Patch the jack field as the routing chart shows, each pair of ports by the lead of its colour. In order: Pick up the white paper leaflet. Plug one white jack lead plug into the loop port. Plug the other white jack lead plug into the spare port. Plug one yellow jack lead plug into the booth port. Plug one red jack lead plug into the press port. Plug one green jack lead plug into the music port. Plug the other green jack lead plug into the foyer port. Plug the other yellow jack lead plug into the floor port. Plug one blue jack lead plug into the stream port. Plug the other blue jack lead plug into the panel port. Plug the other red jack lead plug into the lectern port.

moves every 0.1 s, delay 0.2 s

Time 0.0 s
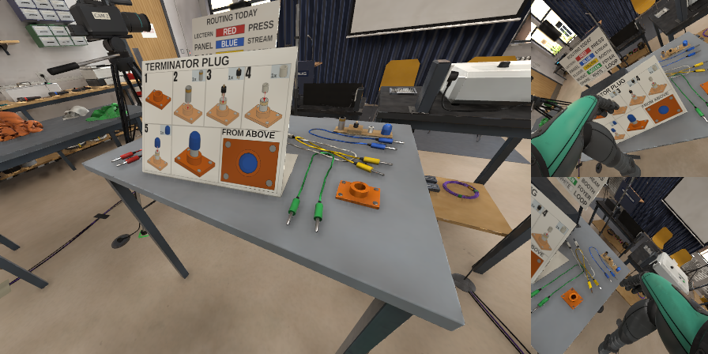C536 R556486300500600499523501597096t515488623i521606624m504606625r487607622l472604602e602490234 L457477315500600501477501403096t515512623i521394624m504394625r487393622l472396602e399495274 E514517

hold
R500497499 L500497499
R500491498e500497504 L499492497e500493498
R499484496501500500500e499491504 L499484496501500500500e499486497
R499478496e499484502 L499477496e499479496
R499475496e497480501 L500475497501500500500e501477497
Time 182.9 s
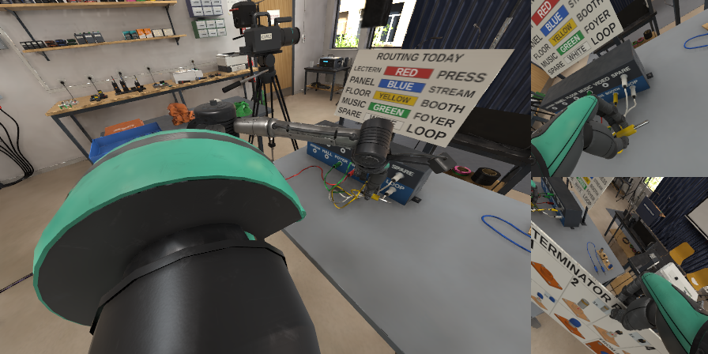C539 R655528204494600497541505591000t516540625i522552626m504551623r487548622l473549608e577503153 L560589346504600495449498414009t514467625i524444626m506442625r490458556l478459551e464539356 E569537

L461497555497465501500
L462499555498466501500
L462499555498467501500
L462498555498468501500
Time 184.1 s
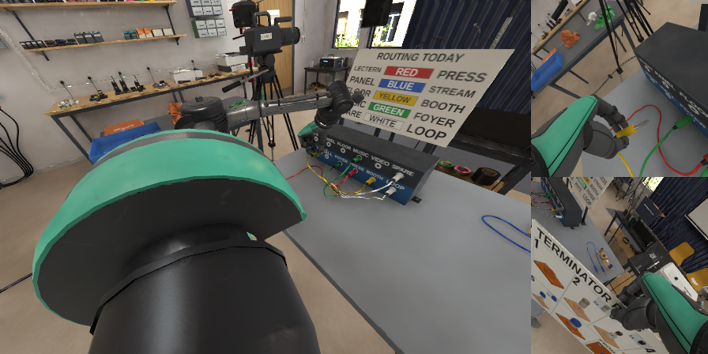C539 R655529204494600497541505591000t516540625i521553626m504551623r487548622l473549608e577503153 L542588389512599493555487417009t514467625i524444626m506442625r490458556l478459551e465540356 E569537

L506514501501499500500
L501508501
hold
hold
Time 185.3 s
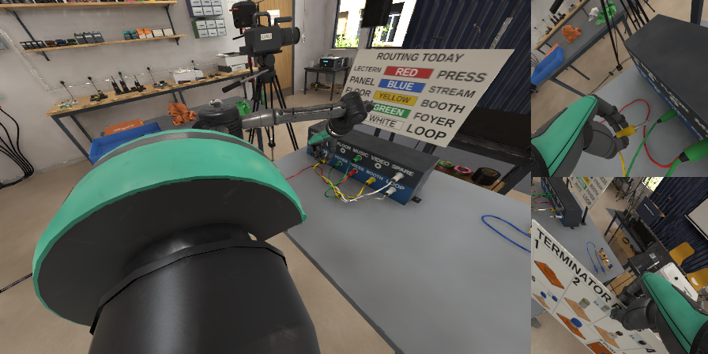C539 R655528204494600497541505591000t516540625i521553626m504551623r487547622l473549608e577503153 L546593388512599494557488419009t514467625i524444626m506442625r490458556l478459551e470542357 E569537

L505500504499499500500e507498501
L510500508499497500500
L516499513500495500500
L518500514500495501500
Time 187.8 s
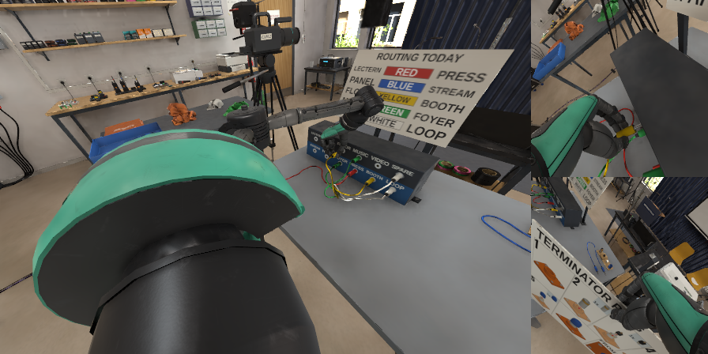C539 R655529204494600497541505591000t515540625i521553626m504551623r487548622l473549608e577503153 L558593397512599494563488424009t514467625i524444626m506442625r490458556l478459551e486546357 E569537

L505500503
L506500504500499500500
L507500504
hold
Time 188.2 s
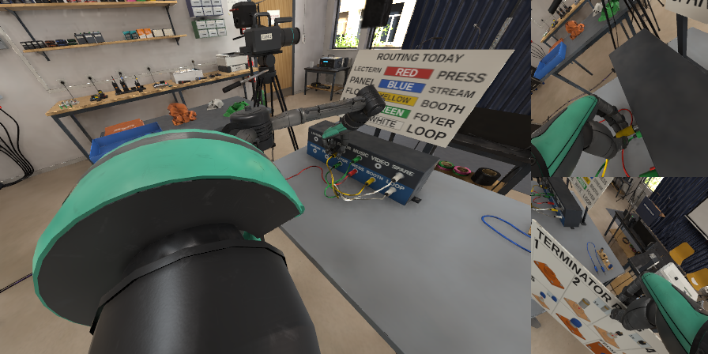C539 R655528204494600497541505591000t515540625i521553626m504551623r487548622l473549608e577503153 L560593398511599493564488424009t513467625i524444626m506442625r490458556l478459551e490546356 E569537

L503499501501500499500
Lt506479493i497512495m500510495r500499499
hold
hold
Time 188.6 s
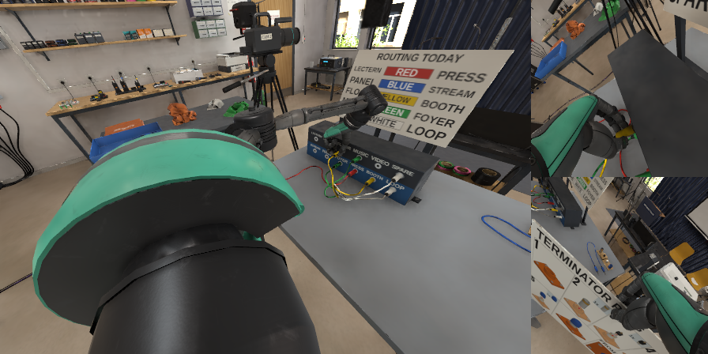C539 R655528204494600497541505591000t515540625i521553626m504551623r487548622l473549608e577503153 L561593398512599494565488425009t513467625i524444626m506442625r490458556l478459551e490546356 E569537

L500500500t503489497i499506498m499505498
L497500498t500499500i501500500m499500500
L494500495t500501500i500499500m500499500r500501500
L491500492t499501500i500499500m500498500
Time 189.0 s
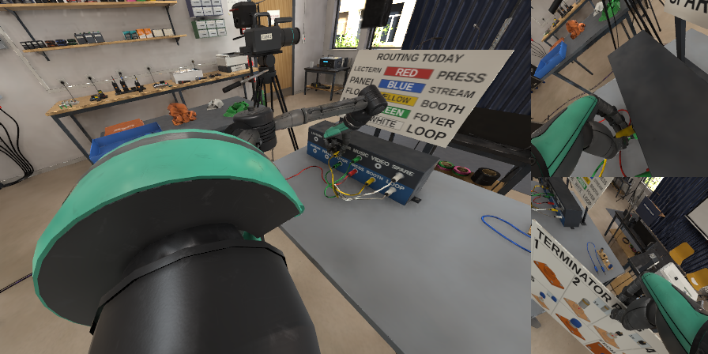C539 R655528204494600497541505591000t515540625i521553626m504551623r487548622l473549608e577503153 L561593398512599494565488425010t513468625i524443626m507442625r490457555l478459551e489546356 E569537

L487499490t499502500i499498500m500498500
L486498490t499503500i500498500m500497500
L489499492t501504500i500493499m500495500r500501504l501502502
L493500495500500500500r500501503l500502505
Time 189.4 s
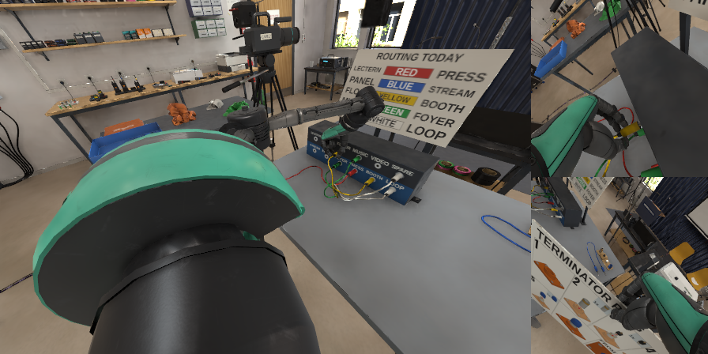C539 R655529204494600497541505591000t515540625i521553626m504551623r487548622l473549608e577503153 L557593395512599494565488425015t513470625i524440626m506439626r490458556l478459551e484546357 E569537

Lt502501500i500496500r500501507l500501504
Ll500501503
Lr500500503l500500502
Lr500500502
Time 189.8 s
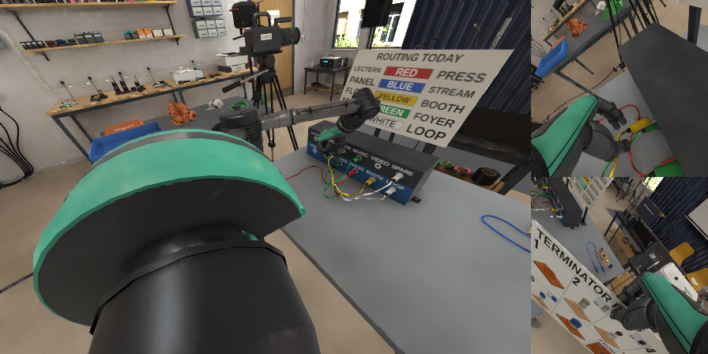C539 R655529204494600497541505591000t515540625i521553626m504551623r487548622l473549608e577503153 L554593393512599495565488425023t514473625i524434625m506435626r490460561l478460555e482545357 E569537

Lt500499500r500500502l501500502
L500499500500497500500t500493500i500506500m500506500r500500503l501500503
L499500499500492500500
L499500499500488500500t500493500i500507500m500506500
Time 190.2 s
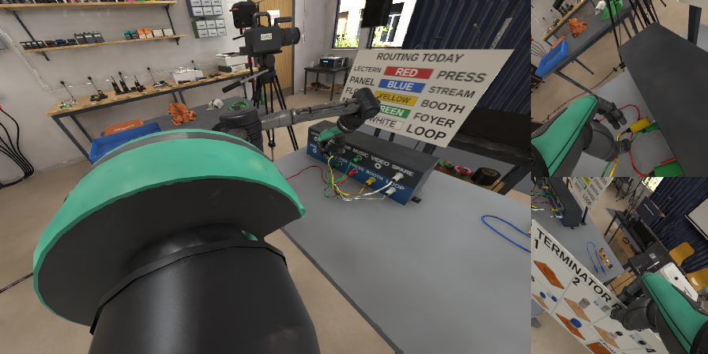C539 R655529204494600497541505591000t515540625i521553626m504551623r487548622l473549608e577503153 L554593394512599494565488425022t515472625i524435626m506435626r490460565l479461557e482545357 E569537

L500501500500486500500t500493499i500507499m500506499
L501500500500489500500t500494500i500507500m500506500
L500499501500494500500t500494500i500506500m500506500
L501499501t500494500i500506500m500506500
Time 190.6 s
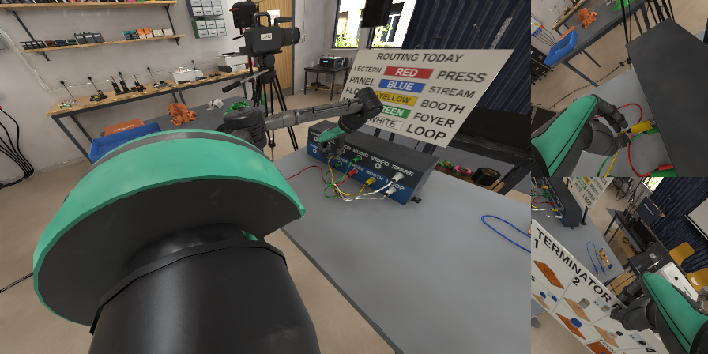C539 R655529204494600497541505591000t515540625i521553626m504551623r487548622l473549608e577503153 L554593393513599496576488437005t515463625i524444625m507443625r490460566l479461559e486546357 E569537

L502500502t500492499i499502499m500508499
L505500503t500496499m500509498
L507500504t501491497i498506498m499506497
L509500505t502484494i498511497m498508495r500500497l500500498
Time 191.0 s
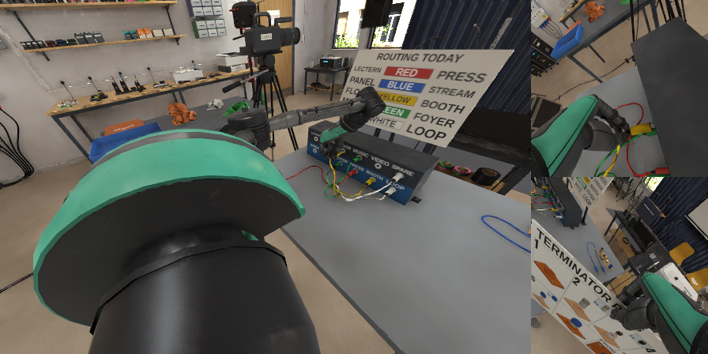C539 R655528204494600497541505591000t515540625i521553626m504551623r487548622l473549608e577503153 L555593394513599497578488439000t514461626i524446626m507446628r490460566l479461559e487547357 E569537

L511500506501500499500t503477491i497514495m498511493
L512500507t504476490i496515494m499512493r500500497l501500497
L513500507r500500497
L511500506l501500498
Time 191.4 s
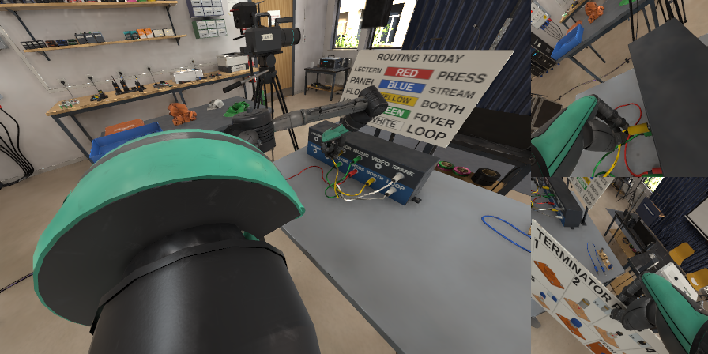C539 R655528204494600497541505591000t515540625i521553626m504551623r487548622l473549608e577503153 L558593395513599497579488439000t512459625i525447627m506448626r491460564l479461557e491547356 E569537

Lr499500497l500500498
Lr499500497l500500498
Ll500500498
Lr500499497l500499498
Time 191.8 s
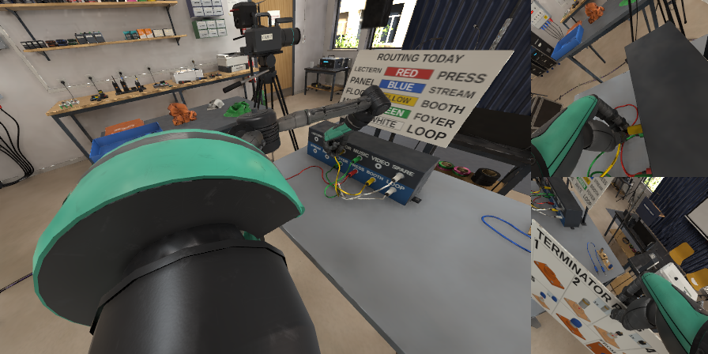C539 R655528204494600497541505591000t515540625i521553626m504551623r487548622l473549608e578503154 L559593396512599497579488440000t512459625i525446627m506448626r490460560l479461555e493548356 E569537

L506500503t505478491i496514494m499510494r500500498l500500498
L502499501t504487495i497508497m500504496r500500501l500500501
Rt498533483i498475487r502494497 L498499499t503504499i500495499m500492499r500502503
L497499498t503517500i500487500m500484499r500500505l500501506
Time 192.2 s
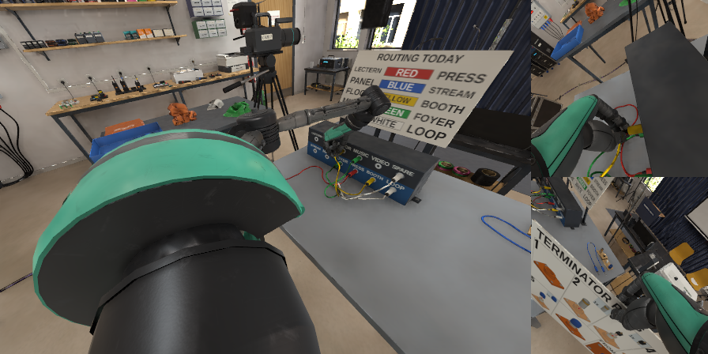C539 R655528204494600497541505591000t515540625i521553626m504551623r487548622l473549608e578503153 L559593396512599497579488440000t512458625i525446627m506448626r490460558l479460552e492547356 E569537

L497499498t502519501i500486500m500484500r500500504
Lt501514500i499489499
Lt500505500m500497500r500500502l501500502
L498499500i499499499r500500502
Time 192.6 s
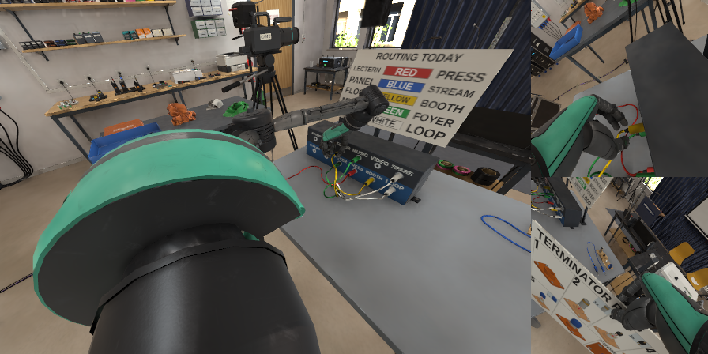C539 R655529204493600497541505591000t515540625i521553626m504551623r488548622l473549608e577503153 L557593395513599497578488439027t515474625i525433627m506432625r490460563l478461558e489547356 E569537

Lr500500502
Lt500499500
hold
L499498500499500499500
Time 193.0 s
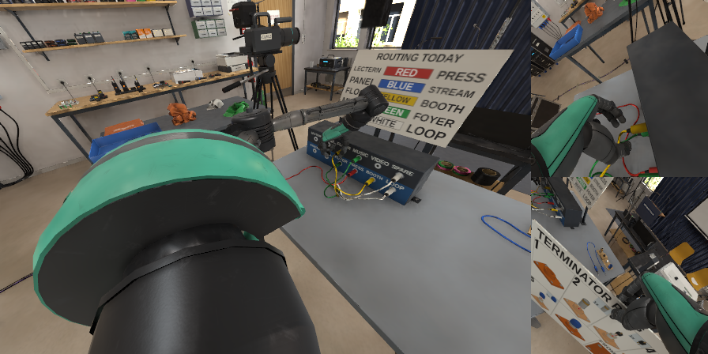C539 R655529204494600497541505591000t515540625i521553626m504551623r488548622l473549608e577503153 L557593395513599497578488439031t515476625i524431625m506430625r490460565l479461559e489547356 E569537

L496489497496501496500
L494481491493502491500e479490503
L496481477491506488500e471489503
L500486461490510488500e471490502
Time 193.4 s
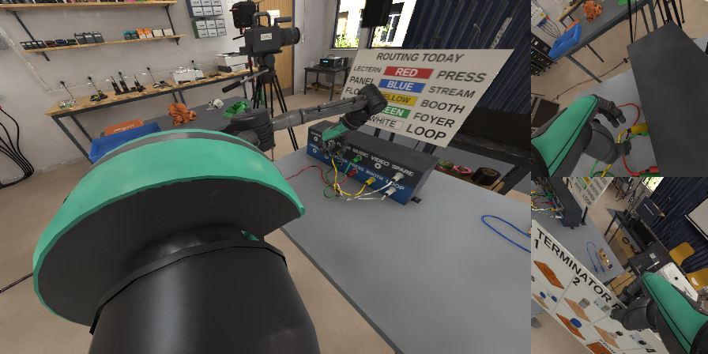C539 R655529204493600497541505591000t515540625i521553626m504551623r488548622l473549608e577503153 L556590394517598494577483439030t515476624i524431625m506430625r490460566l479461559e485545357 E569537

L506494447490516490500
L511498440492521493500
L514503436495526497500
L515504435499529500500
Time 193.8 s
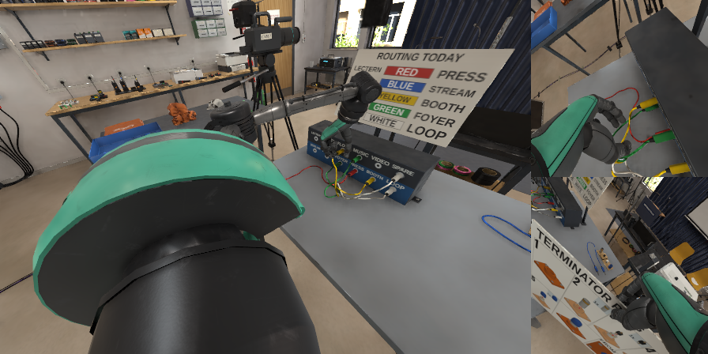C539 R655528204494600497541505591000t515540625i521553626m504551623r488548622l473549608e577503153 L558585377529593478562464431030t515476624i524431625m506430625r490460566l479461559e475542357 E569537

L519506436501532501500
L525507439501534501500
L535509445501535501500e537511497
L544509453502536501500e545511494
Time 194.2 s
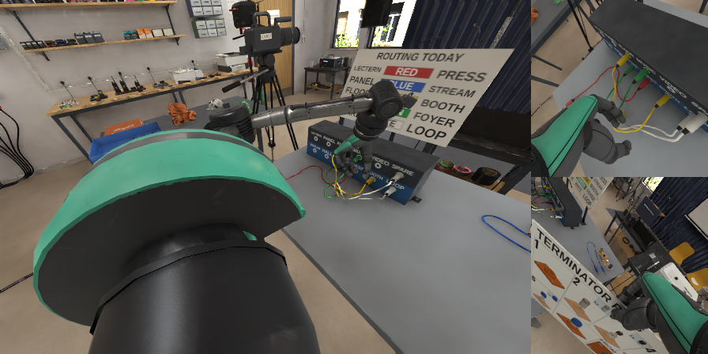C539 R655528204494600497541505591000t515540625i521553626m504551623r488548622l473549608e577503153 L564587351518593468529464412030t515476624i524431625m506430625r490460566l479461559e481545357 E569537

L554509466502536500500e550510490
L561511477502535500500e551510486
L566511490502534499500e550507483
L566511499503533498500e548505480
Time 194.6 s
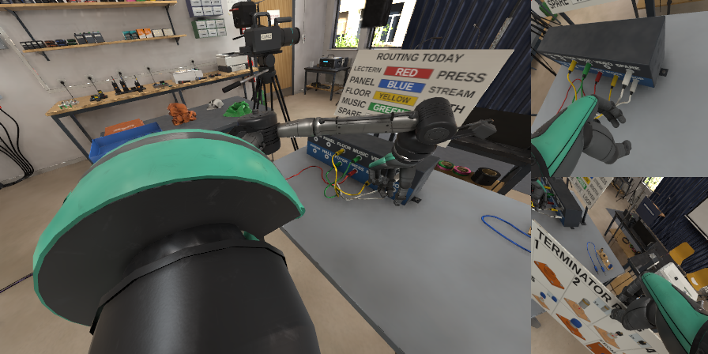C539 R655529204494600497541505591000t515540625i521553626m504551623r488548622l473549608e577503153 L582591333499594466483466407030t515476624i524431625m506430625r490460566l479461559e500550353 E569537

L566510505504530497500e544502478
L564510507506527495500e541500476
L558509507508522492500
L551508506510517490500
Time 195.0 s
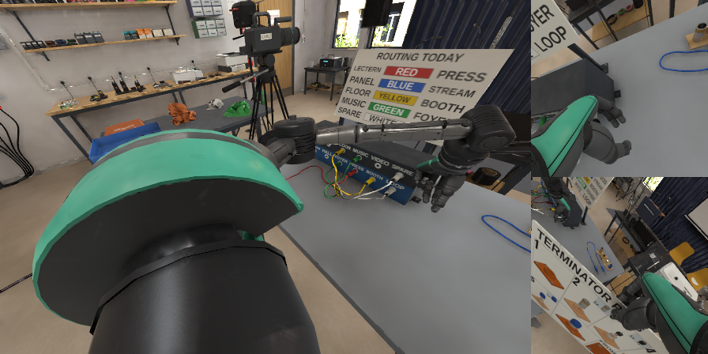C539 R655528204494600497541505591000t515540625i521553626m504551623r488548622l473549608e577503153 L608596332486595473444470423030t515476624i524431625m506430625r490460566l479461559e519550344 E569537

L542509505511511488500
L535509504511508488500
L524511503509504489500
L514512503507502490500
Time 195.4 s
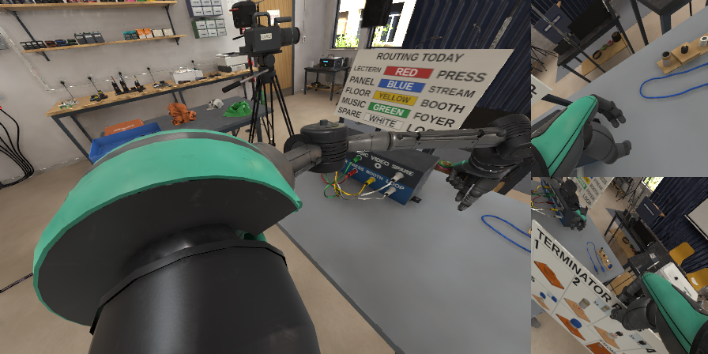C539 R655528204494600497541505591000t515540625i521553626m504551623r488548622l473549608e577503153 L628600334493599489425488435030t515476624i524431625m506430625r490460566l479461559e528552336 E569537

L506509502
L501503502502500497500
hold
Rr501495498
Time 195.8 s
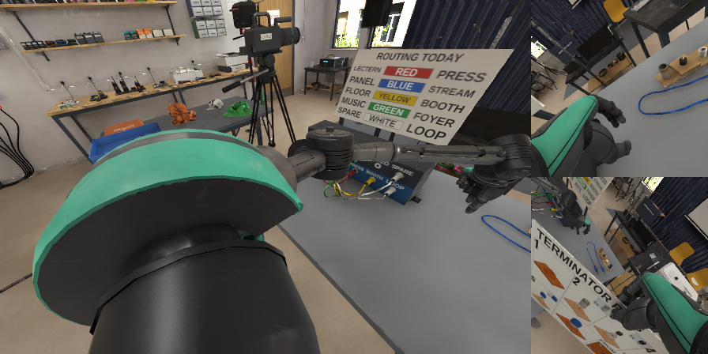C539 R655528204494600497541505591000t515540625i521553626m504551623r488548622l473549608e577503153 L635603335503600497422500437030t515476624i524431625m506430625r490460566l479461559e528554336 E569537

hold
hold
B500499499
B503494489
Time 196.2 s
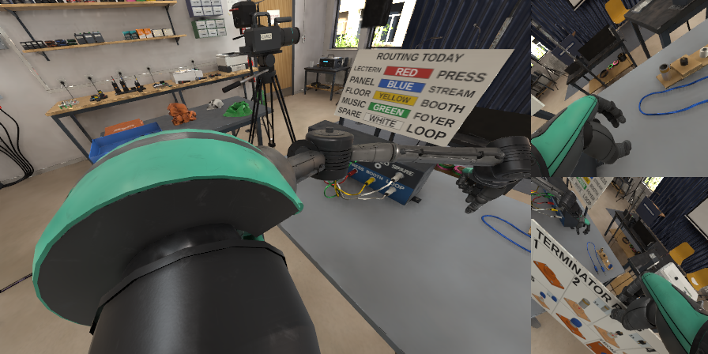C539 R655528204494600497541505591000t515540624i521553626m504551623r488548622l473549608e577503153 L634603335504600497422501437030t515476624i524431625m506430625r490460566l479461559e528554336 E569537

B507486472
B511476454
B513469443
B514467441
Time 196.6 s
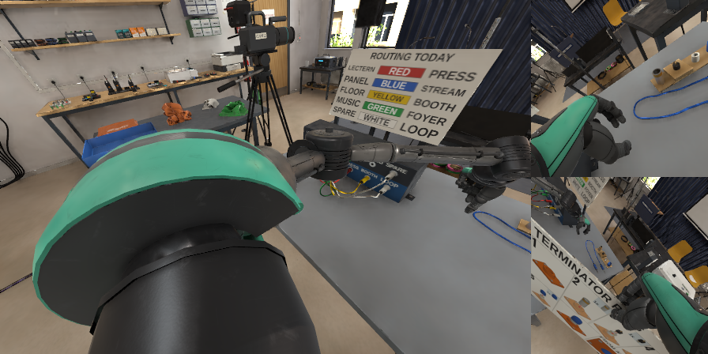C539 R655527205494600497541506591000t515540625i521553626m504551623r488548623l473549608e578503149 L635603335504600497423501437030t515476624i524431625m506430625r490460566l479461559e532554333 E569537

B512472447
B509480460
B504490479
hold
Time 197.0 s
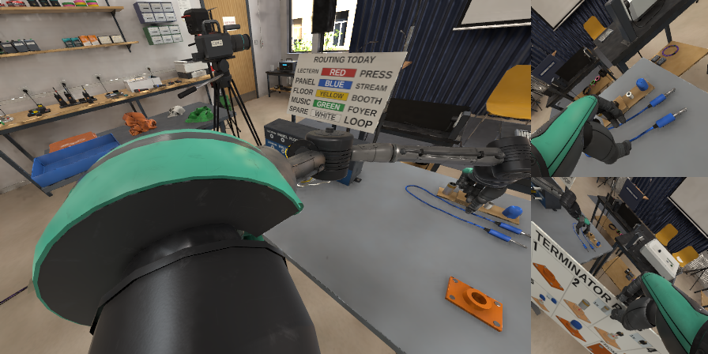C538 R655530204493600498541505591000t515540624i521553626m504551623r488548622l473549608e575503153 L634604336503600498422501437030t515476624i524431625m506430625r490460566l479461559e529554336 E569537

hold
hold
hold
hold
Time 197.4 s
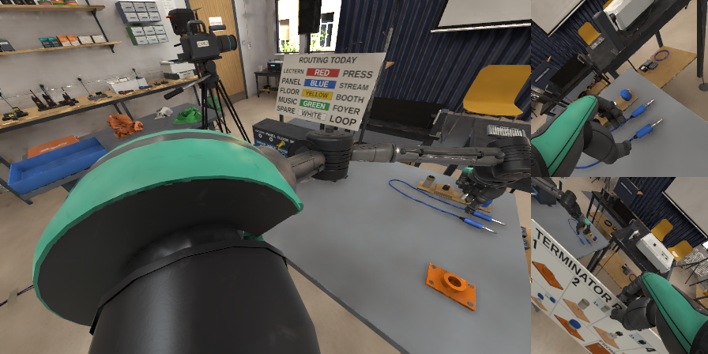C539 R655528205494600497541505591000t515540624i521553626m504551623r488548622l473549608e577503152 L635603335504600497423501437030t515476624i524431625m506430625r490460566l479461559e529554335 E569537

Rt500532483i498475487
hold
hold
hold
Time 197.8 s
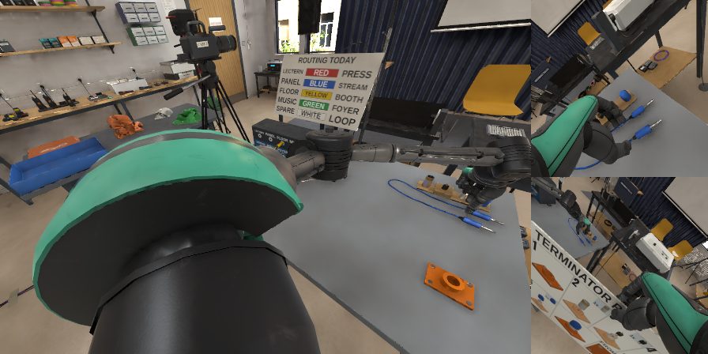C539 R655529204493600497541505591000t515540624i521553626m504551623r488548622l473549608e577503153 L634603335504600497423501437030t515476624i524431625m506430625r490460566l479461559e528554336 E569537

hold
L503506496500499500500t500499500
L506512493500498500500t500494499i500502500m500502500r500499500
L507518491499498500500t500498500
